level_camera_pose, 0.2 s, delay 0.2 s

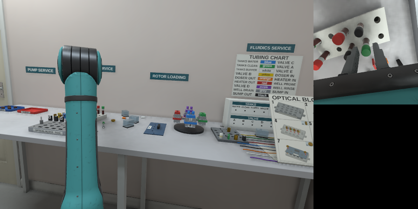R -452 226 1006, 0 100 0, -38 0 -93, 30. Base. Camera 312, 1 17 99, 100 -5 0
R387557502500600500462500407030 B500500500

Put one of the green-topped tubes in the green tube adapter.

R387555502500600500462500407015
